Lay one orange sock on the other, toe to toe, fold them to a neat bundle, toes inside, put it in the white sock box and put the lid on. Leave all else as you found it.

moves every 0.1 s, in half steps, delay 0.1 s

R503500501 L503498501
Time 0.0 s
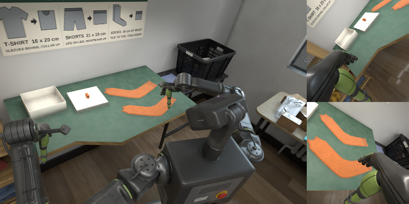C537 R542662473500600500475500597096t515488623i521606624m504606625r487607622l472604602e623631454 L421653369500600500526500403096t515512623i521394624m504394625r487393622l472396602e454648293

B503500500
B512498501
B524497502
B535495503
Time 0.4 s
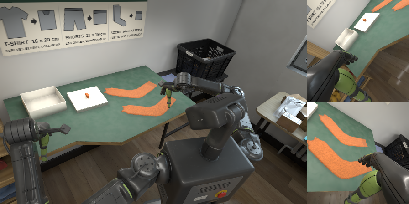C537 R541661475500600500475500597096t515488623i521606624m504606625r487607622l472604602e622631456 L421653371500600501526501403096t515512623i521394624m504394625r487393622l472396602e454648294

B545494503
B553493504
R501498502 B558493505
B561492506
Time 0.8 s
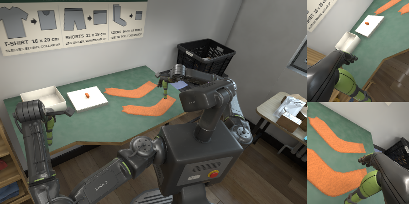C537 R537662496500600500474500597096t515488623i521606624m504606625r487607622l472604602e619631475 L418653391500600500527500404096t515512623i521394624m504394625r487393622l472396602e452648312

B562492505
B562492505
B558492505
B552493504
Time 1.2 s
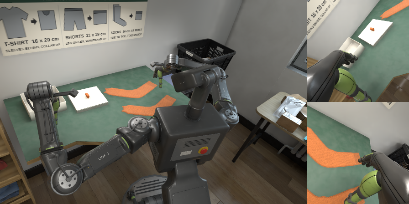C537 R531662523500600500472500596096t515488623i521606624m504606625r487607622l472604602e613631503 L413653416500600500529500404096t515512623i521394624m504394625r487393622l472396602e449648337

B545494503
B535496503
B524497502
B513498501
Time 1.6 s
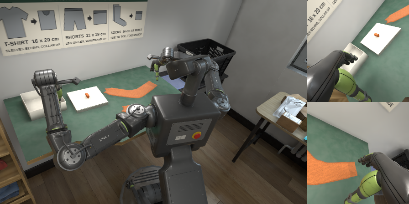C537 R526662542500600499471501596096t515488623i521606624m504606625r487607622l472604602e609631524 L410653433500600500530500405096t515512623i521394624m504394625r487393622l472396602e447648356

hold
hold
hold
hold
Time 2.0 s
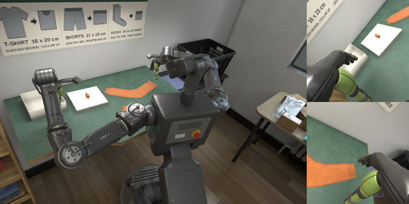C537 R526661542500600500471500596096t515488623i521606624m504606625r487607622l472604602e608631527 L410653434500600500530500405096t515512623i521394624m504394625r487393622l472396602e447648359

hold
hold
hold
hold
hold
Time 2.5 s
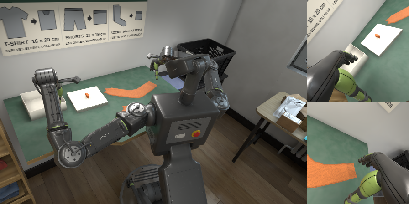C537 R526662543500600500471500596096t515488623i521606624m504606625r487607622l472604602e608631527 L410653434500600500530500405096t515512623i521394624m504394625r487393622l472396602e446648359

L505500506500504500500
L513504523500514500500
L524508546500526500500
L538514568497540499500e462504542
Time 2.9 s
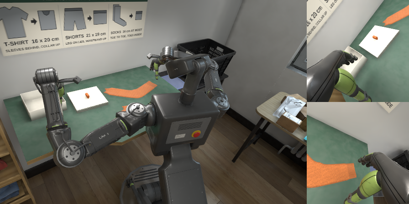C537 R526662543500600500471500596096t515488623i521606624m504606625r487607622l472604602e608631527 L412654437500600500523500403096t515512623i521394624m504394625r487393622l472396602e445648360

L554518583497552499500e454504554
L569520594500564500500e453502561
L585520599501572502500e450496574
L600518597501578502500e452492586
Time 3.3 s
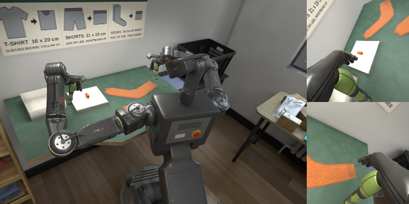C537 R526662543500600500471500596096t515488623i521606624m504606625r487607622l472604602e608631527 L424658456500600499480499402096t515512623i521394624m504394625r487393622l472396602e436648371

L613516589502582499500e452490592
L621516576502582499500
L621514561502580499500
L618514547502578499500e478480596
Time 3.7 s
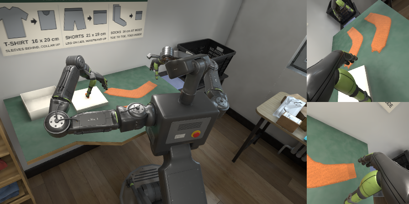C537 R526662543500600500471500596096t515488623i521606624m504606625r487607622l472604602e608631527 L449662475499600500427499432096t515512623i521394624m504394625r487393622l472396602e426646392

Re500496500 L611512530501570497500e486474588
L599510518501562497500e494470578
L581508509499552498500e498476567
L564506501499540498500e502482556
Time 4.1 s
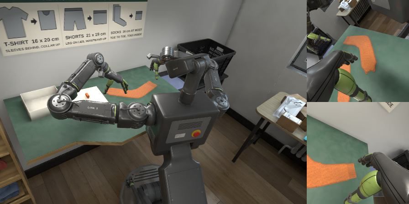C537 R526662543500600500471500596096t515488623i521606624m504606625r487607622l472604602e608631527 L471665482500600501403500477096t515512623i521394624m504394625r487393622l472396602e422641412

L547504498499528498500e501488537
L530502497499518498500
hold
hold
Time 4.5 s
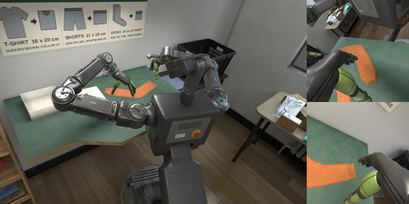C537 R526662543500600500471500596096t515488623i521606624m504606625r487607622l472604602e608631527 L480667482501600500400501496096t515512623i521394624m504394625r487393622l472396602e422638421

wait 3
L504496498
hold
hold
L504498498
